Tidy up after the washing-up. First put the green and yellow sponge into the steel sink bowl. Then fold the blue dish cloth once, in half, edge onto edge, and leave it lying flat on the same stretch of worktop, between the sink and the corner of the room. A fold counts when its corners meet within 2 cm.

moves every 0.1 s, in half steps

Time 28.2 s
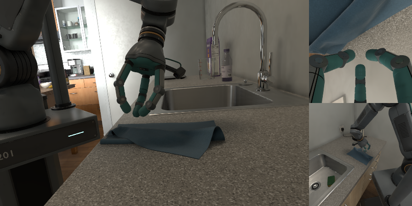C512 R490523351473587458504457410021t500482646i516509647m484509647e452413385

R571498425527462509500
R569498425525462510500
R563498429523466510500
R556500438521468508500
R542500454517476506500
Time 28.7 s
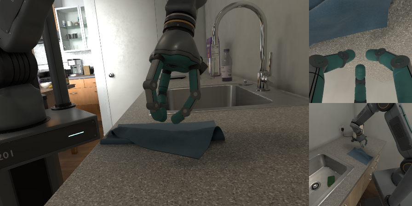C512 R505524336475591468530476408021t500482646i516509647m484509647e458420375

R527500469510484503500
R512498483506492501500
R505498491502496500500
hold
R498498500
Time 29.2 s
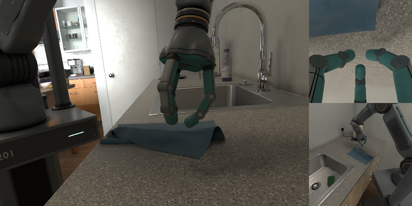C512 R509524332476593471537481409021t500482646i516509647m484509647e460423372

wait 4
R498498500
hold
hold
R496510502t500489500i509505500m491506500
R496526502t500485500i513507500m487508500
R496542502t500488500
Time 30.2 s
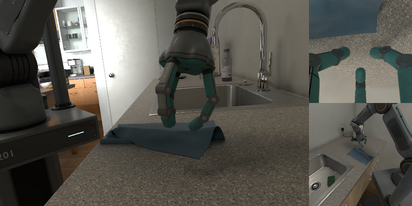C512 R508526332476593471537481409042t500470646i525514647m475514647e461423372

R496550502
R496546502m498501500
R496536502
R498528502
R498520500
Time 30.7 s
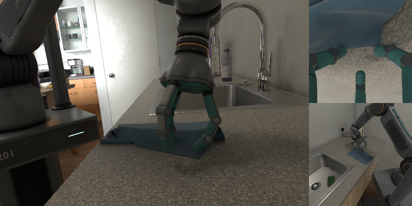C512 R508535333476593471537481409050t500467646i529516647m471516647e464427371

R498514500
hold
hold
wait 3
R498500498
R498502498
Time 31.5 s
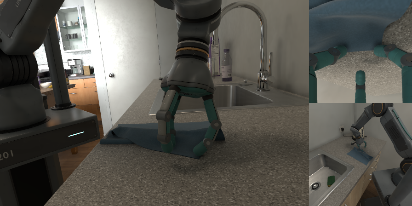C512 R508537333476593471537481409050t500467646i529516647m471516647e465428371

R498506498
R498506500
R498506500
hold
Ri501500500
R498504498t500499501
hold
R498504498500500500500
Rt500498501
hold
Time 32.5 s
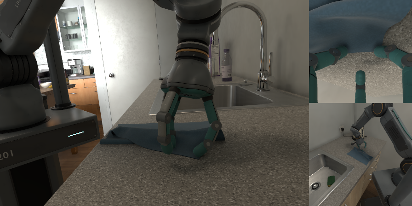C512 R508537333476593471537481409049t500468646i528517646m471516647e465428370

Rt500497501
Rt500503501i497497500m505497500
R498504500t500504501
R498504502t500504500i496497500m505497500
Rt500505500i496497500m505497500
R498504502t500505500i496498500m505497500
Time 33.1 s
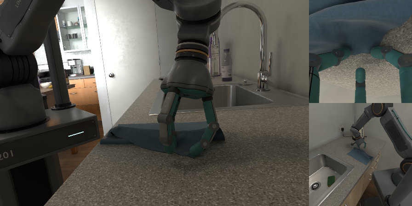C512 R508537334476593471537482409036t500474646i523514646m478513647e465428371

R498502502t500504500i496498500m505497500
R498502504t500504500i496498500m505497500
R498504504t500504500i497497500m505497499
Rt500504500i497497500m505497499
R498502504t500504501i497497501m505497500
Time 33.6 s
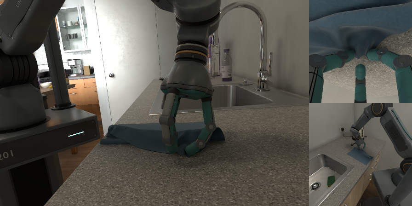C512 R508538335476593471537481409021t500481646i517510646m485508646e466428371

R498502504i497498500
R498504504t500504500i496497500m504498500
R498504504t500505500i496497500m505497500
R498504504
Rt500503501i497497501m505497500
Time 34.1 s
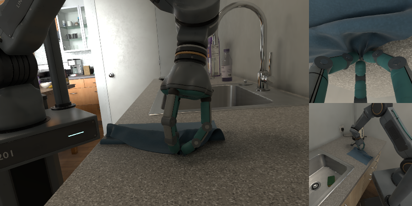C512 R508538336476593471537481409007t500489646i511507646m491505647e466428372

R498504504t500503501i497497501m505497500
R498504504t500504500i496497500m505497499
R498504504t500504500i496497500m506497499
R498504504t500504500i496496500m506497499
Rt500504500i496495499
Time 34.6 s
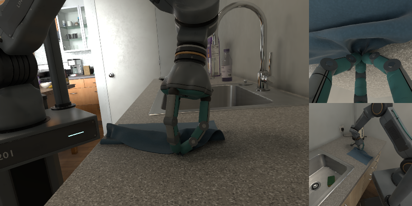C512 R508538337477593471537481409000t500493647i507507648m495503648e466428372

Rt500505500i499497499
Rt500506500m505496498
Rt500503499i497495498m506495497
Rt500511493i484487490m518488488
Rt500521486i473481479m529481476
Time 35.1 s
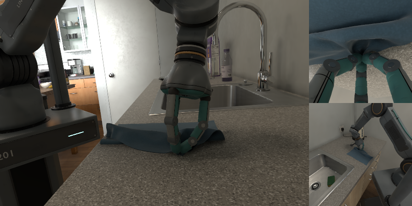C512 R508538337477593471537481409000t500495647i506506648m495504649e466428372

R498504498t500527481i467478470m535478466
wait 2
Rm535479467
R497500492t500520486i474482477m530482473
R497498486t500499496i494494492m509494489
R498496480t500481500i516507499m485508498
R498496482t500477500i522511500m480512499
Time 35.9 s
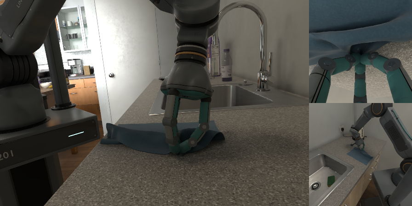C512 R508538335476593471537481409002t500490645i507505644m493503646e466428371

R500494484t500476501i521511502m480513500
R499496488t500482501
Rt500486501i508504501m494503500
R498498496i506503501
R498484500t500493502
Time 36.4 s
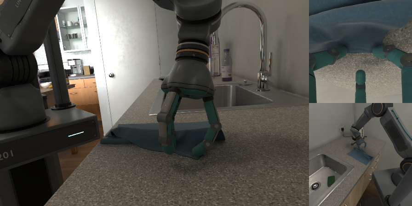C512 R508537333476593471537481409048t500466645i527515646m473516647e465428370

R498468500500502500500t500499501i498499500m503498499
R500458502500512500500t500508499i490494497m509495497
R500458504500524500500t500515496i483490494m515491494
R502466504500536500500t500502501i502502501m496502501
R503474506500544500500i508505503
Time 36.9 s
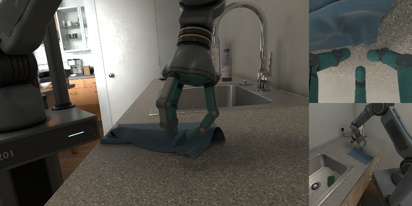C512 R508530334473593474527481406029t500473645i518510644m482510643e464427371

R502482504500546502500t500495502
R503486506500546502500
R503488506500544500500
R501488506500538500500
R500490504500530500500
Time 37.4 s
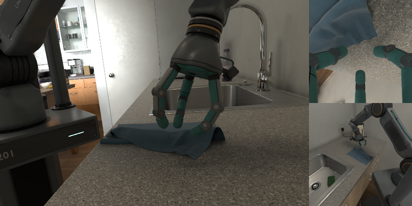C512 R509527335466593484496481402047t500468647i527516647m473516646e466430369

R498494502500520500500
hold
hold
hold
R496508498502496500500t500498500i502501500m498501500
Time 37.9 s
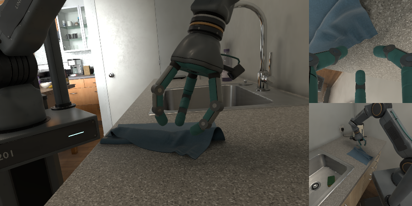C512 R509527336465593487487481403047t500468647i527516647m472516646e467431368

R492518499502494500500
R488530499502490500500t500498500
R488534499500488500500
R490532499500490498500
R494528499
